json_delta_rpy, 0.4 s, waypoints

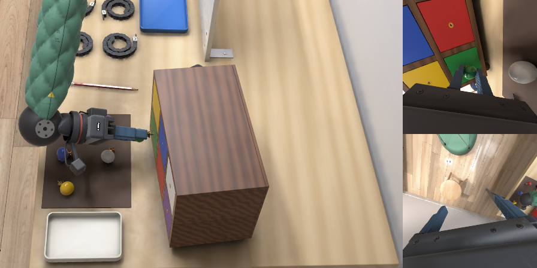R 541 48 400, 0 0 -100, 0 100 0, 110. L 815 551 72, 44 84 -31, -56 -1 -83, 28. Camera 1497 41 1222, -42 43 -80, 61 79 10

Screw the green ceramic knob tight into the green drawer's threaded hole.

{"right": {"position": {"x": 0.2, "y": -0.7, "z": -0.1}, "rotation": {"roll": 0.1, "pitch": 0.0, "yaw": 0.0}}, "left": {"position": {"x": 0.4, "y": -1.9, "z": -0.1}, "rotation": {"roll": -31.0, "pitch": -36.1, "yaw": 26.1}, "grip": 0.39}}
